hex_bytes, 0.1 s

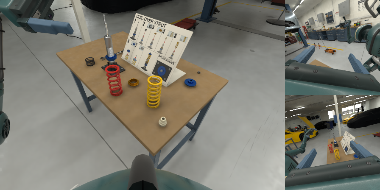R 332 42 141, -64 7 77, 77 -2 64, 110. L -135 70 325, 99 7 -16, -17 41 -89, 110. Base. Head 0 45. Camera 521, 0 71 71, 100 0 0

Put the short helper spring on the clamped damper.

8008008008008008000008008008008008008000008078E47BC800800
